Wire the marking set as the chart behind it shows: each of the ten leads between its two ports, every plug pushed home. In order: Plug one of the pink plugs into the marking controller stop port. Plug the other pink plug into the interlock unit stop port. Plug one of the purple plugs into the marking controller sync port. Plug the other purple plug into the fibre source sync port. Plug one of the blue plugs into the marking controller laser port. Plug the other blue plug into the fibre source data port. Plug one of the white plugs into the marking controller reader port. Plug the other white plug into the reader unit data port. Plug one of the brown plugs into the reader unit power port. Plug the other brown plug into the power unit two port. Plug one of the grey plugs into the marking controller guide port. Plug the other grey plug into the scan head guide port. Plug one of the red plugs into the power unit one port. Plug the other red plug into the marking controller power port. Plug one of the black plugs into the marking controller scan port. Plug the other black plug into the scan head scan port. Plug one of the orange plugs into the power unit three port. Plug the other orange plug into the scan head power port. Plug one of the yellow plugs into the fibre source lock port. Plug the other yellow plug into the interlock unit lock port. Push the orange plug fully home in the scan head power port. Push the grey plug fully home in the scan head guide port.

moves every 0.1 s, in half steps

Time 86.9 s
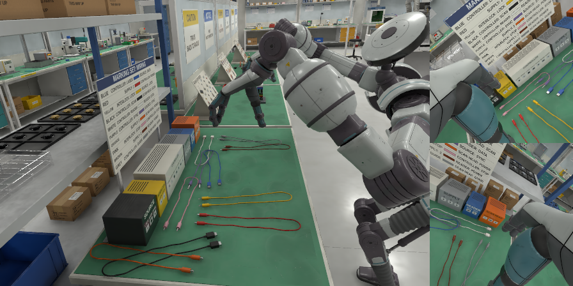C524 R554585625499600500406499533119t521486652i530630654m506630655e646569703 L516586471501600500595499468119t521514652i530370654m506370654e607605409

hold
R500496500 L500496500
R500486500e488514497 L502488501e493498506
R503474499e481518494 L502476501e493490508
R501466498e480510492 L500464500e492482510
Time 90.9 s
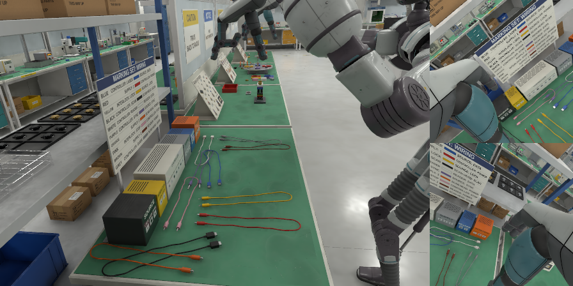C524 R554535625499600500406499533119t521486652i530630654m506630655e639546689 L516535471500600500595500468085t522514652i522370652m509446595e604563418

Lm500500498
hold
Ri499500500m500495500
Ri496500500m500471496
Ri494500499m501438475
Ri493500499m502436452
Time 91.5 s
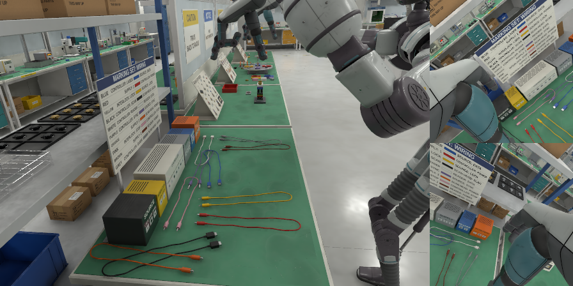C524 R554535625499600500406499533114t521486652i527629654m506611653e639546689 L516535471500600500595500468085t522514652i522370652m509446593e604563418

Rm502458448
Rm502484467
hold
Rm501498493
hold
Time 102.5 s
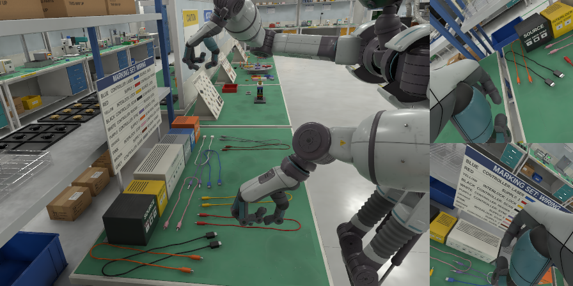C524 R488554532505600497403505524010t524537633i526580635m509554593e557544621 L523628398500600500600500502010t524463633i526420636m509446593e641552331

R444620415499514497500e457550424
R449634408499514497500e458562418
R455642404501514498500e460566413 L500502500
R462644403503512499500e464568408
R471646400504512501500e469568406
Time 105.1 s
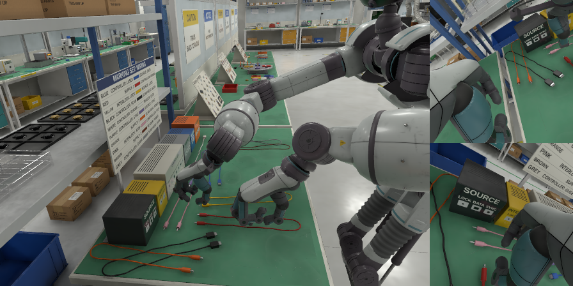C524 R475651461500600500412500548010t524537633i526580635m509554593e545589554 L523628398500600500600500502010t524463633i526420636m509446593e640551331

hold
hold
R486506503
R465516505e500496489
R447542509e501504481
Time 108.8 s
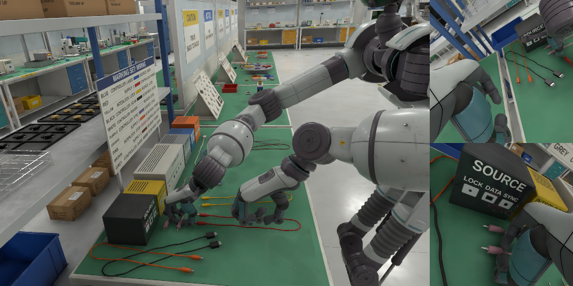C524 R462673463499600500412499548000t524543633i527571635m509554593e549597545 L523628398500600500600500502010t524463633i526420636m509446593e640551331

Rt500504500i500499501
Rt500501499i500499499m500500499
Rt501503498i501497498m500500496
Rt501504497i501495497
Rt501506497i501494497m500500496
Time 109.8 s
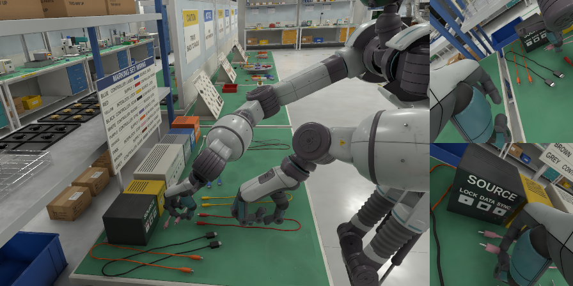C524 R463666463499600500413499549000t524546633i528567635m509555583e547593547 L523628398500600500600500502010t524463633i526420636m509446593e641551331

R514428529501524498500e487474521
R525442549501542498500t500503499i500497499e494486521
R535464568501558498500t501504498m500501498e498498521
R540486577501566498500t501505498i501496498e498494521
R540494577503566497500i501495498m500501497e494482521
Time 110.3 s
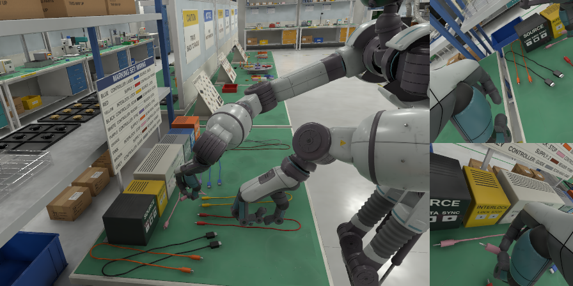C524 R471655478499600499443500582000t524547633i528567635m509556581e545590554 L523628398500600500600500502010t524463633i526420636m509446593e640551331

R540494577503566497500t501506498e487466521
R540498577503568497500i501494497e490472524
R538494576503568497500t500504498i500496498e491470527
R540498577501566496500t500503499m500499502e492470531
R534498576501564496500m500499503e492462536
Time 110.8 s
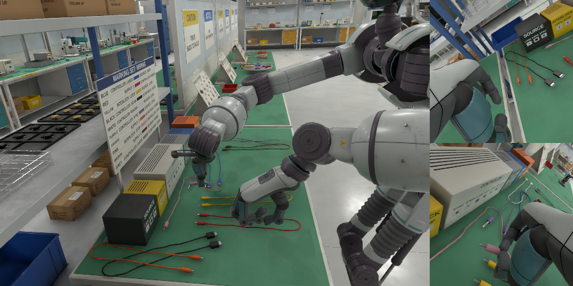C524 R481654498499600499498501600000t524547633i528567635m509555580e543583562 L523628398500600500600500502010t524463633i526420636m509446593e641551331

R527504573501562496500e494462532
R510518560501550496500i501497498m500500503e495474517
R495530545501536496500e495484502
R485530526501520496500e496490490
R483520510501508498500e495490485
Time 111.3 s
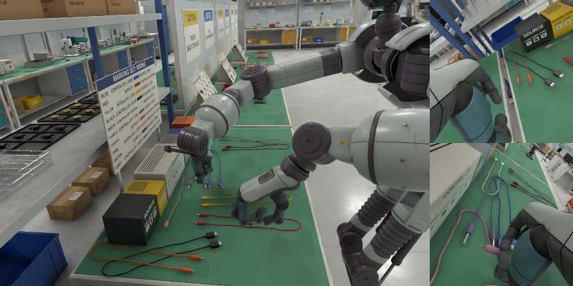C524 R481659510500600500531500595000t524547633i528567635m509555584e542577567 L523628398500600500600500502010t524463633i526420636m509446593e640551331

R490510503e498494488
Re500498496
Ri500497498
Ri500497499m500500499
hold
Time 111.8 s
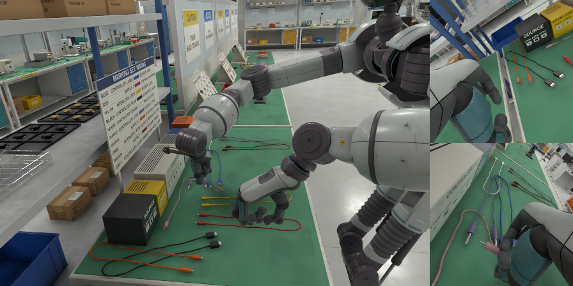C524 R480660510500600500531500595000t524547633i528566635m509555583e542576565 L523628398500600500600500502010t524463633i526420636m509446593e640551331

hold
hold
hold
hold
hold
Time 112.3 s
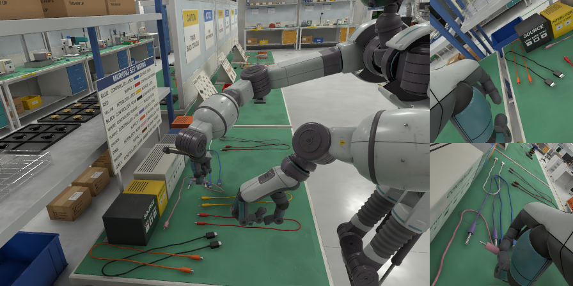C524 R480660510500600500531500595000t524547633i528566635m509555583e542576565 L523628398500600500600500502010t524463633i526420636m509446593e640551331

hold
hold
hold
hold
hold
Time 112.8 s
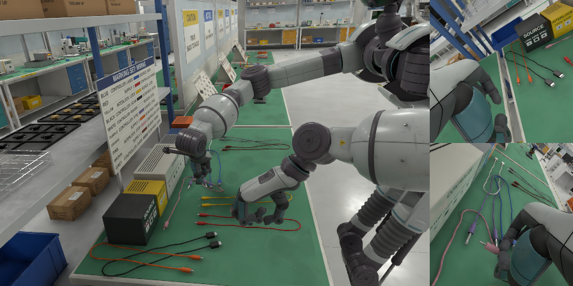C524 R480660510500600500531500595000t524547633i528566635m509555583e542576565 L523628398500600500600500502010t524463633i526420636m509446593e640551331

hold
hold
hold
hold
hold
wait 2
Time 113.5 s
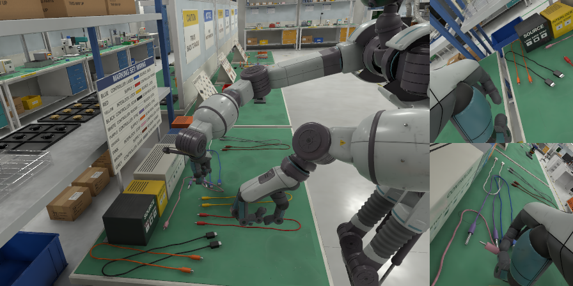C524 R480660510500600500531500595000t524547633i528566635m509555583e542576565 L523628398500600500600500502010t524463633i526420636m509446593e640551331

hold
R493502501500498500500
R483502504501496503500
R471504508500490504500
R462506508500486504500
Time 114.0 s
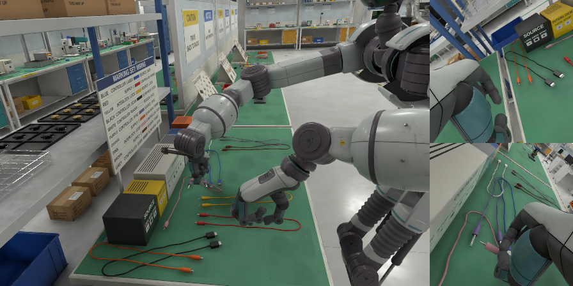C524 R477660511499600500528500596000t524547633i528566635m509555583e541576564 L523628398500600500600500502010t524463633i526420636m509446593e640551331

R458506509500484504500
R458506509502486505500
R462504508501488507500t501504498i501496498m500500498
R471504508500490504500t501505498m500501497
R480504507500492504500t501506497i501495497
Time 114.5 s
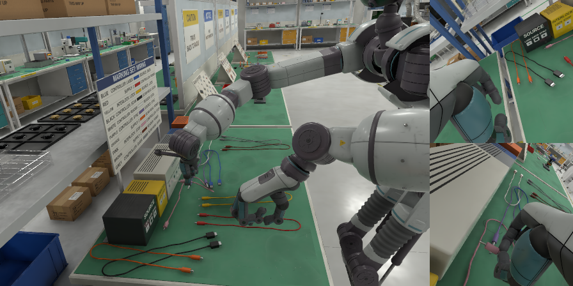C524 R467662513496600501516500599000t524547633i528566635m509555581e541575561 L523628398500600500600500502010t524463633i526420636m509446593e640551331

R488504504t500504498i500497498e498492499
Rt500503499i500497499
R498498499m500499501
Rm500499502
hold
hold
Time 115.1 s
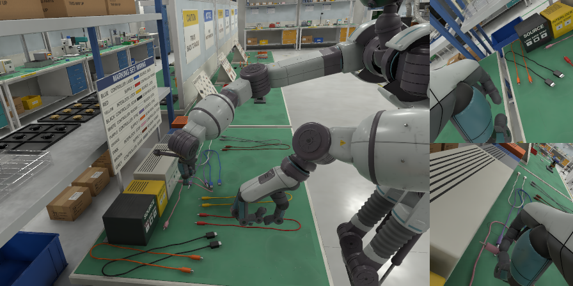C524 R465662514494600501515500599000t524547634i528566636m509555582e541574561 L523628398500600500600500502010t524463633i526420636m509446593e641551331

R496500500500498500500
R489500500499498502500
R484500502499498502500
R481500503e504512491
R483500504e504518491
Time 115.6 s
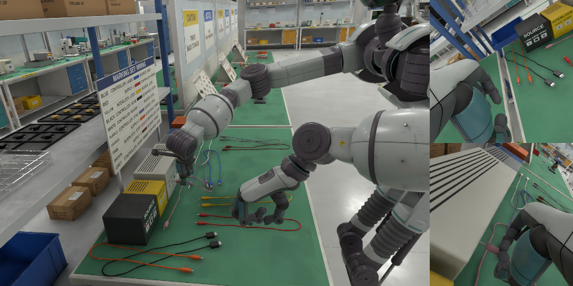C524 R463662514494600501513500599000t524547634i528566636m509555582e541575560 L523628398500600500600500502010t524463633i526420636m509446593e640551331

R488502502t501504498m500500501e502516494
Re501508498
hold
hold
Ri501496498m500500499
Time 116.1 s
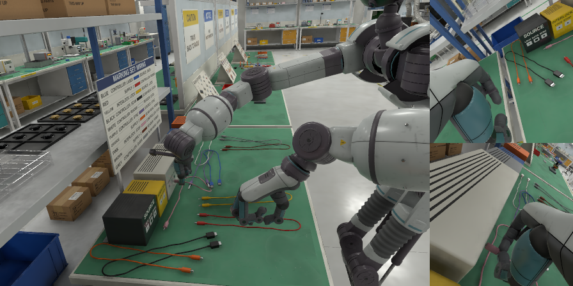C524 R461662514493600501513500599000t524547634i528566636m509555583e541577559 L523628398500600500600500502010t524463633i526420636m509446593e640551331

Rt501505498m500500498
Rt501504498
Rt501505498
Ri501495497m500501499
Rt501506497m500501498
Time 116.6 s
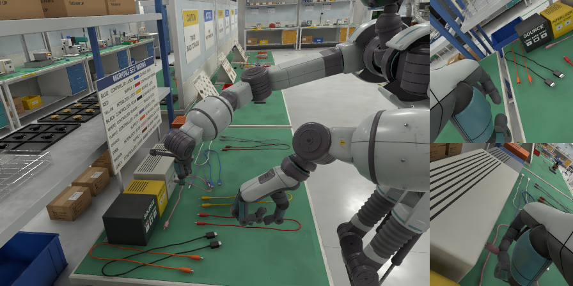C524 R461662514493600501513500599000t524547634i528566636m509555581e541577559 L523628398500600500600500502010t524463633i526420636m509446593e640551331

Rt501507497i501494497
R497500501t501508496i501493496
R490500503t502511494i502489494
R481500503t502512494e502510486
R474500505i502489493e503516482
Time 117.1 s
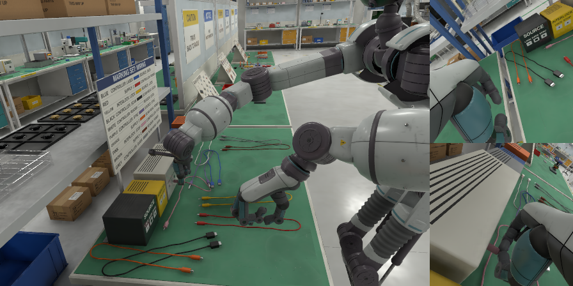C524 R460662514493600501513500599000t523548634i528566636m509556579e542577558 L523628398500600500600500502010t524463633i526420636m509446593e640551331

R472502506e504514480
Re502506484
hold
R483502506
hold
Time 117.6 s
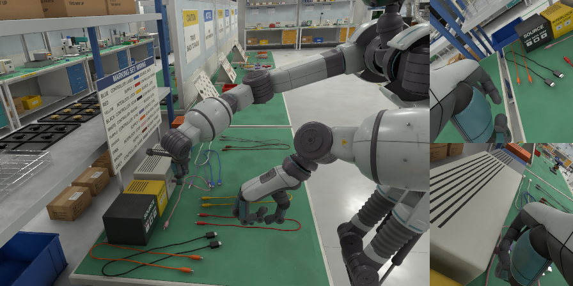C524 R458662514494600501513500599000t523548634i527567636m509556579e542580556 L523628398500600500600500502010t524463633i526420636m509446593e641551331

R485502505
R492502503
R503502503
R506502502
hold
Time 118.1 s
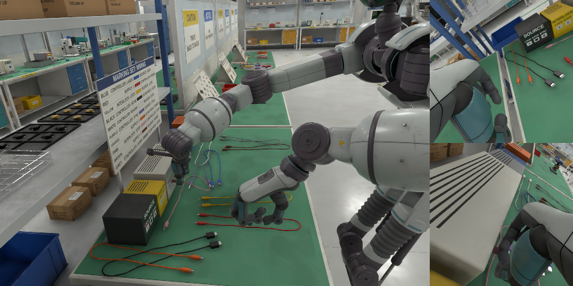C524 R458662514493600501513500599000t523548634i528566636m509556579e542580558 L522628398500600500600500502010t524463633i526420636m509446593e640551331

hold
hold
R500500500500500500500
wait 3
R500500500
hold
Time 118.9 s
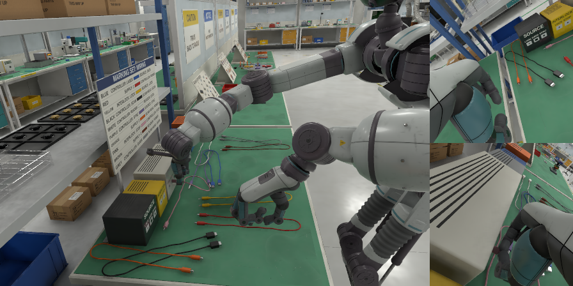C524 R458662514493600501513500599000t524548634i528566636m509556579e542580557 L523628398500600500600500502010t524463633i526420636m509446593e640551331

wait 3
Rt502510494i502490494m500500501 Lt500497500i500504500
R502500501t501501497i500499497m500499506 Lt500495500i500505500
R504502501t501492499i499510499m500498510 Li500505500
Rt500489500i498513499m500500508 Lt500497500i501505500
Rt500489501i498513501m500500504 Lt500498500i501505500
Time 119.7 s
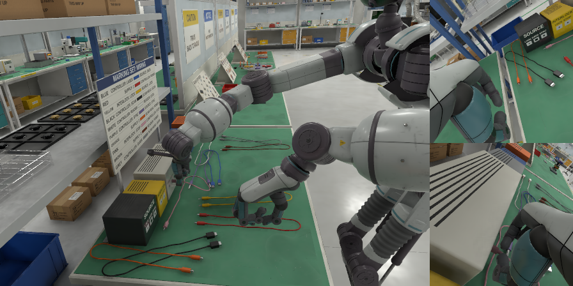C524 R459662514493600501513500599005t524540633i526576635m509555588e542580558 L523628398500600500600500502002t524459633i527427636m509446593e640551331

Rt500494501i499506501m500500505 Lt500498500
Lt500497500
Lt500496500
Lt500497498i500504498m500500499
Lt500499500i499500500
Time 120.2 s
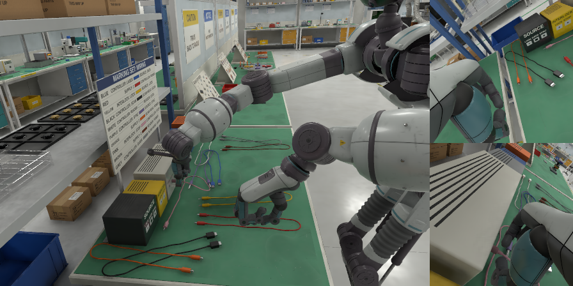C524 R459662514493600501513500599011t524536633i526580636m509554592e542580558 L523628398500600500600500502000t524454632i527431635m509446593e640551331

R503494499 Lt500499500i500499500
R504484500
R516470498501500498500 Lm500500501
R534456496
R561452494500498496500 L492502510502494501500
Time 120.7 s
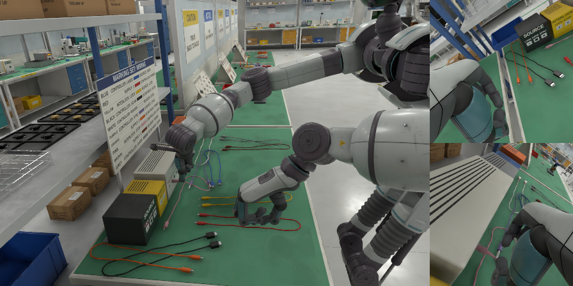C524 R463657514494600501513500599011t524536633i526580636m509554592e542578562 L522628398500600500600500502000t524454633i527430635m509446593e640551331

R589456499499496491500e500474569 L478508528503484499500
R601468521497490490500e499440588 L458518556504472500500
R597476559499480491500e507424615 L437524582506462500500
R586478593499472493500e517416630 L424528599507454503500
R576482611499470493500e530424635 L419532603507450503500
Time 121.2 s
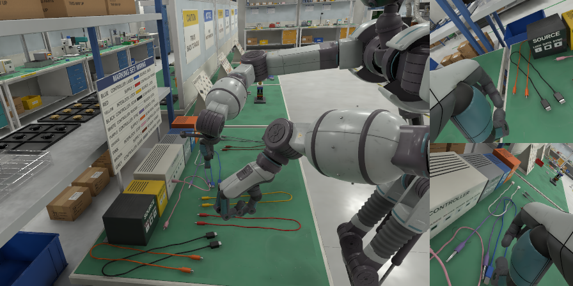C524 R488648526498600500497500600011t524536633i526580636m509554592e543564588 L509634416498600506594500533000t524454633i527429635m509446593e613551335

R569478616500468496500e543434634 L419530603507450505500
R570478615499466497500e556450635 L422528602507450505500
R570478615501466498500e567456633 L424528603507450505500
R570480615501466498500e578460628 L422530602507450505500
R567480611501468498500e584460622 L423530600504450506500
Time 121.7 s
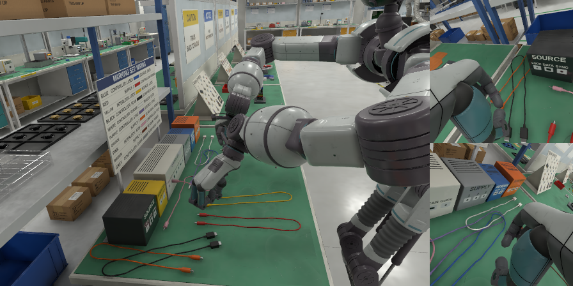C524 R506642556499600500467499594011t524536633i526580636m509554592e559550623 L488641441491599511571499571000t524454633i527429635m509446593e570554356

R564482608499470497500e596476621 L426530597504452506500
R563482605499470497500e607488619 L429530596503454508500
R564478608500468500500e622482614 L425526599503452508500
R570482610500468500500e637480609 L424534597503452508500
R565478610500468500500e652480604 L421542589501458507500
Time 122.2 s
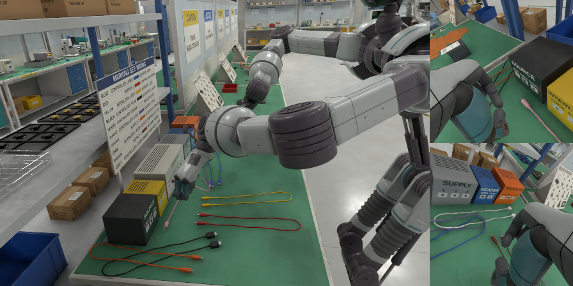C524 R523637584499600500441500581011t524536633i526580636m509554592e588544653 L468649466481598508535499594000t524454633i527429635m509446593e541564388

R564482608501468498500e661490593 L424558571501468507500
R562482603500470500500e670498581 L430570545500480504500
R560478597500472500500e677504569 L436572524
R561482596500472500500e683516554 L455562510499498502500
R561482596500472500500e689524540 L468540504
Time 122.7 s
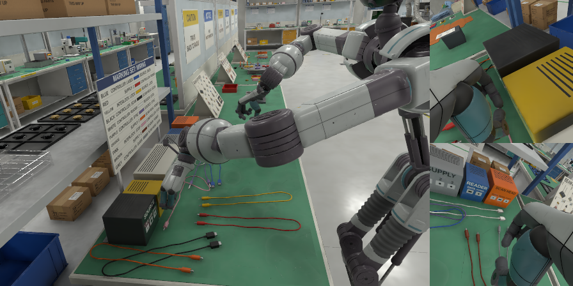C524 R538633607500600500423500564011t524536633i526580636m509554592e632544673 L453665475479598505523500597000t524454633i527429635m509446593e532575411

R560482597500472500500 L483522500
R562482598498470499500
R559482599498470499500
R561482600500470500500
R556484592500472500500 L498500499
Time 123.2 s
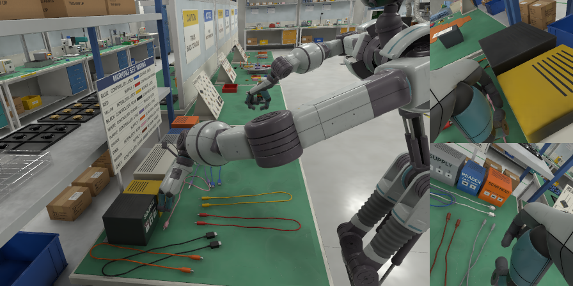C524 R555628635500600500408500539011t524536633i526580636m509554592e680555674 L451668475478597506523500597000t524454633i527429635m509446593e532576413

R541488568500480500500
R522492541500488500500
R508498518
R500500504
R500500500500500500500
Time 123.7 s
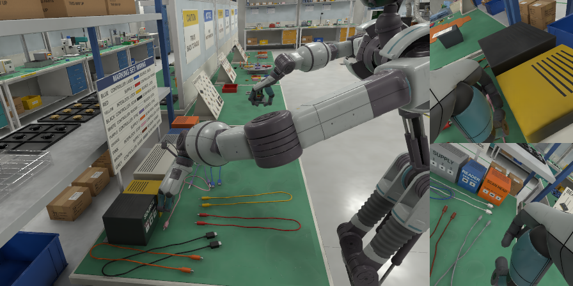C524 R559627643500600500405500532011t524536633i526580636m509554592e694558670 L451668475478597506523500597000t524454633i527429635m509446593e532576413

hold
hold
hold
L497508501
L496516500
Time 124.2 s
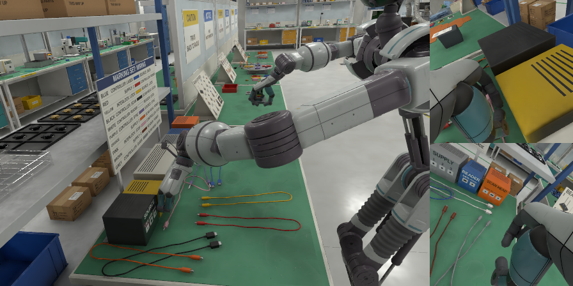C524 R559627643500600500405500532011t524536633i526580636m509554592e694558670 L450669475478597505523500597000t524454633i527429635m509446593e532576413

L493526501
L495530502
L497526501
L498516499
hold
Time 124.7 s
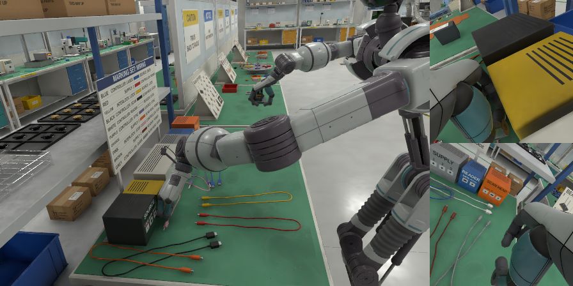C524 R559627643500600500405500532011t524536633i526580636m509554592e694558670 L449674475478597505523500597000t524454633i527429635m509446593e532580415

hold
hold
L511500494500500496500
L523500490499500493500
L539500483498500488500
L549500481496500483500e505492476
